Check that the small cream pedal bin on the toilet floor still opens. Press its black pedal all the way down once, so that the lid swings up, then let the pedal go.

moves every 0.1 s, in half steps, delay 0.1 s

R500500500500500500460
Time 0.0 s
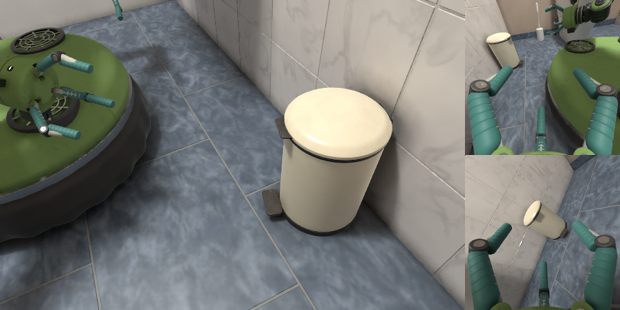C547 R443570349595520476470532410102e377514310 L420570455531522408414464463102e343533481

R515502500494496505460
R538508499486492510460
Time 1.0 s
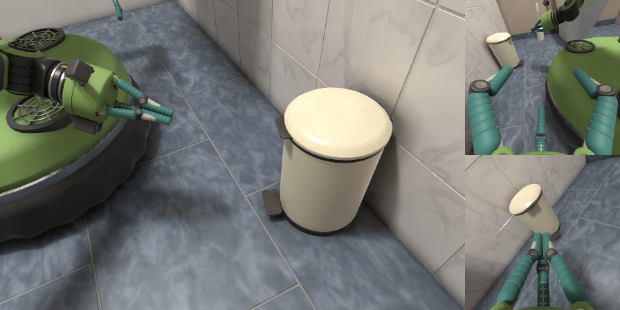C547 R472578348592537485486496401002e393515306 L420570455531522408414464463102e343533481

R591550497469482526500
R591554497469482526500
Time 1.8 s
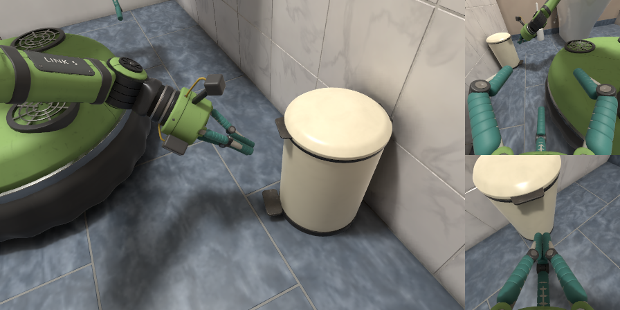C547 R503598347581557488514461409002e418520314 L420570455531522408414464463102e343533481

hold
hold
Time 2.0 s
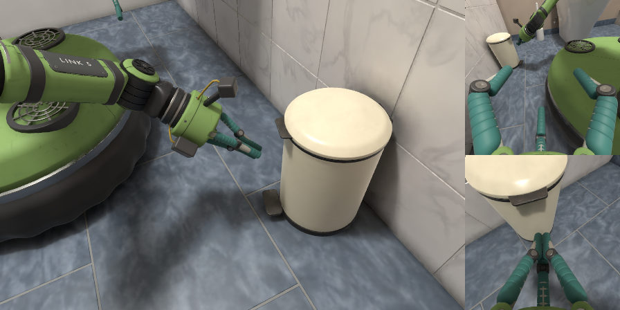C547 R505599347580559487515460410002e421521316 L420570455531522408414464463102e343533481

hold
R500502500
R500508500e503506499 L500498500e496506501
R500516500e503514499 Le493514502
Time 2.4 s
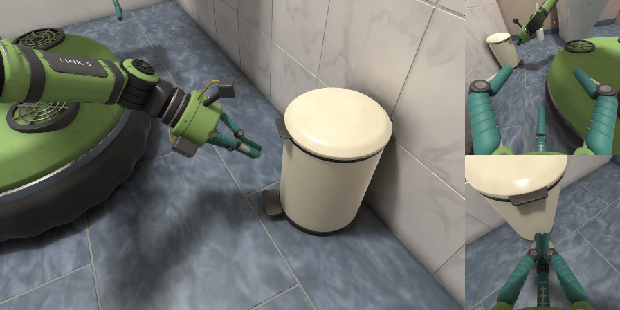C547 R505599347580559487516460410002e421521316 L420570455531522408414464463102e343533481

R500524500e503522499 Le489522503
R500530500e501530498 Le489528503
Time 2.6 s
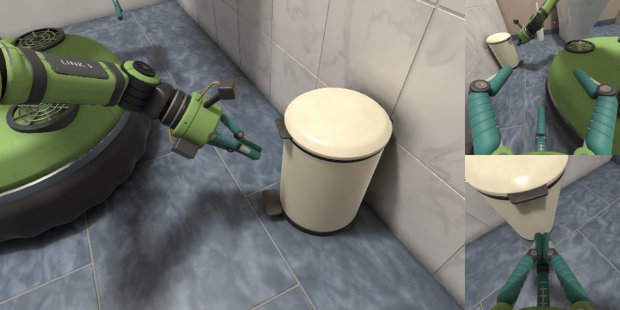C547 R505601347580559487515460410002e422522316 L420569455531522408414464463102e342534481

R500536500e500538500 Le488534505
R500542500e499544497 Le486538504
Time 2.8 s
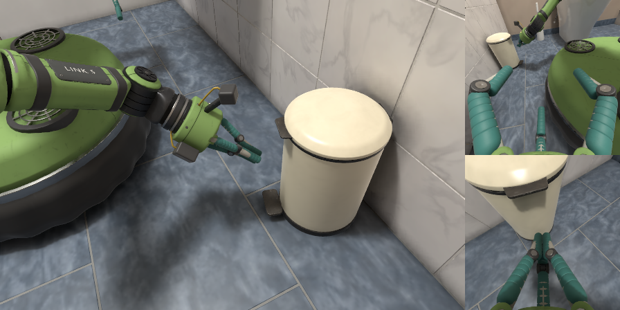C547 R505603347580559487515460410002e422525316 L420569455531523408414464463102e341536481

R500546500e500546500 Le486542506
R499550502e500548500 Le487544507
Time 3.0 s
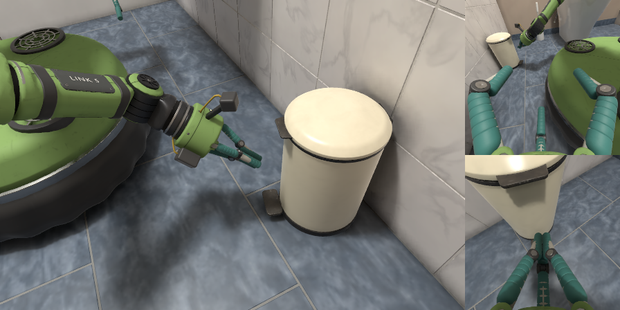C547 R505607347580559487515460410002e422528316 L420570455531523408414464463102e340540481

R500550500e500550500 Le489544507
R500548500e501548498 Le491544508
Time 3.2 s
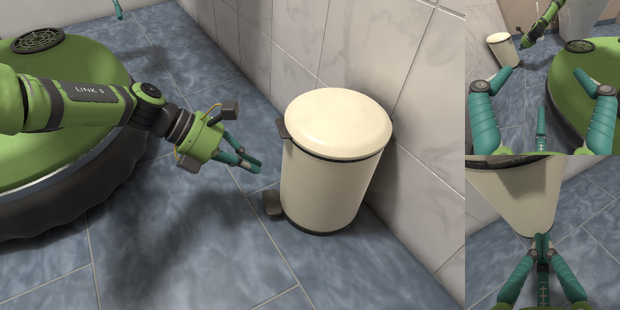C547 R505611347580559487515460410002e422533316 L420569455531523408414464463102e339543482

R500546500e499546497 Le491542508
R500542500e501542498 Le494538506
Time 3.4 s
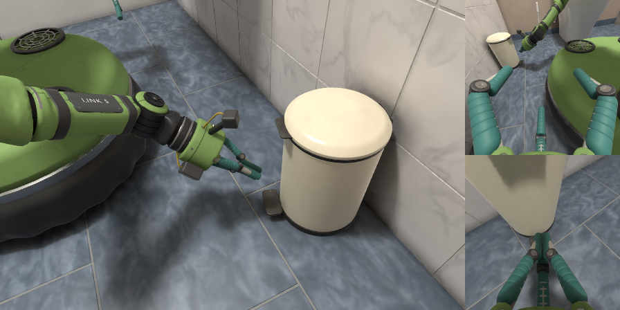C547 R505616347580559487515460410002e422537316 L420569455531523408414464463102e338547483

R500536500e500536500 L500500500e496534505
R500530500e500530500 Le496528505
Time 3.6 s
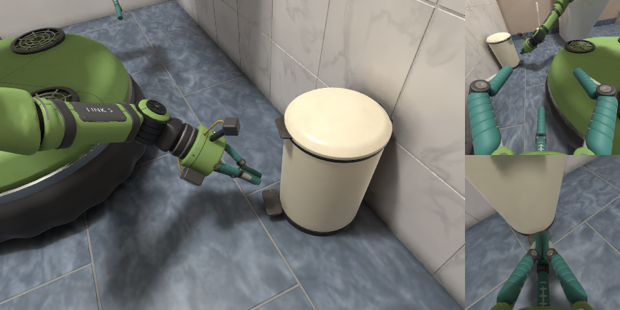C547 R505621347580559487515460410002e422543316 L420569455531523408414464463102e337552484

R500522500e500522500 L500502500
R500514500e500514500
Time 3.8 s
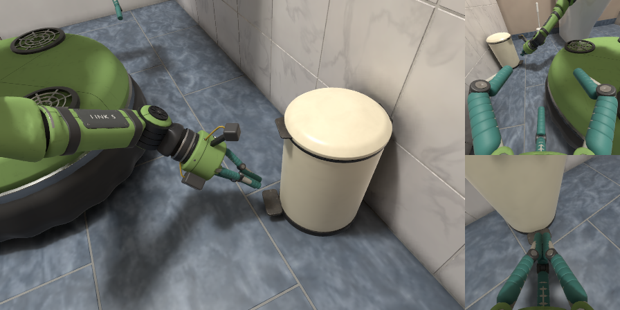C547 R505622347580559487515460410002e422544316 L420569455531523408414464463102e337554484

hold
hold
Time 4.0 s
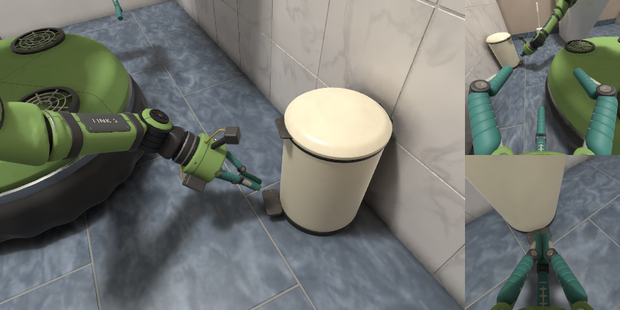C547 R505624347580559487515460410002e422546316 L420570455531523408414464463102e337555484

hold
R514520502
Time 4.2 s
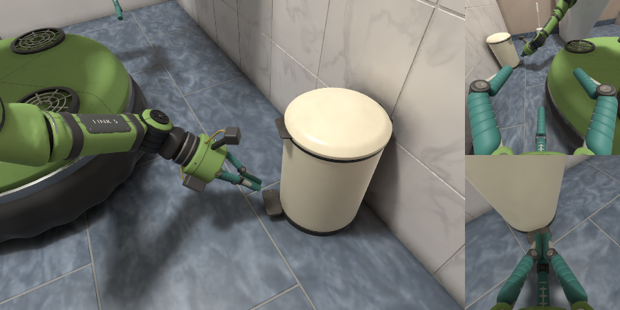C547 R505624347580559487515460410002e422546316 L420569455531522408414464463102e337555484

R528540505
R543554509500498500500
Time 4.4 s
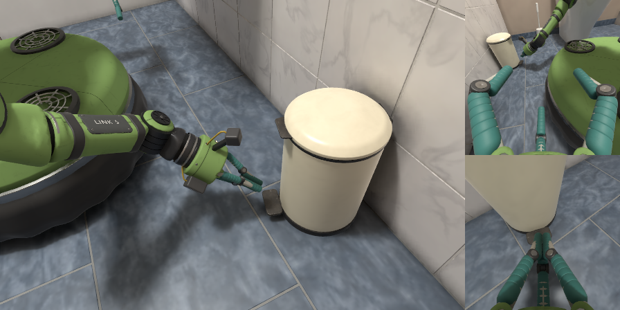C547 R506626347580559487515460410002e422546316 L420570455531522408414464463102e337555484

R544554507
R534544506
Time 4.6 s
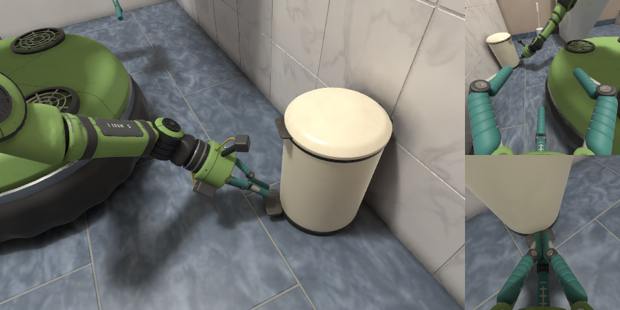C547 R510631348580558488516459410002e424549321 L420570455531522408414464463102e337555484

R516536503
R504526501
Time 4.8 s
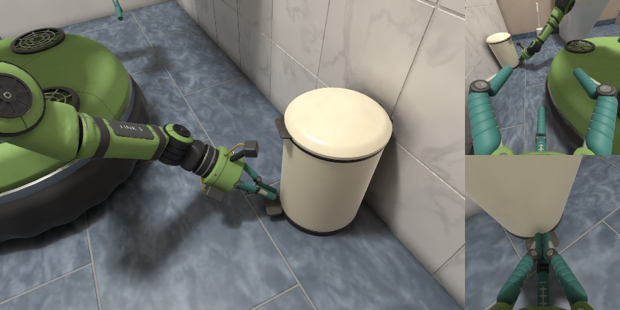C547 R513635348580558488516460410002e426551327 L420570455531522408414464463102e337555484

R498522499
R498520499
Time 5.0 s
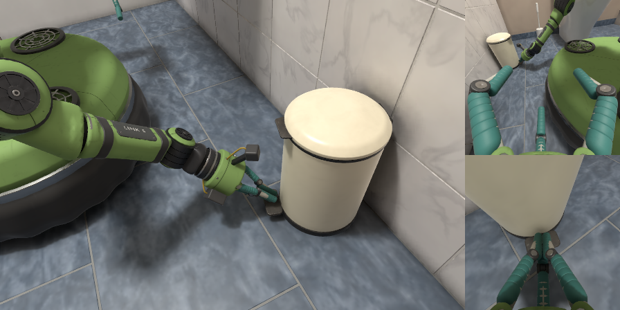C547 R513637348580559488516460410002e427552329 L420570455531522408414464463102e337555484

R498522499
R498526499
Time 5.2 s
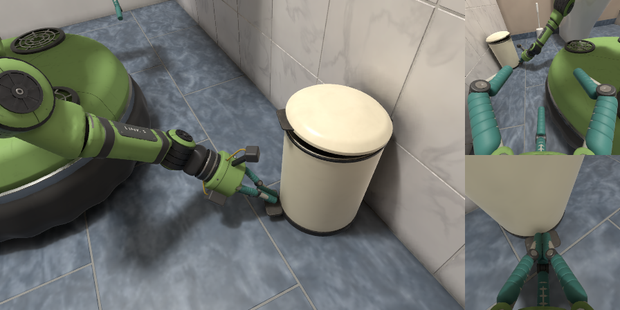C547 R513638348581558488516459410002e427553331 L420570455531522408414464463102e337555484

R498526499
R498526499
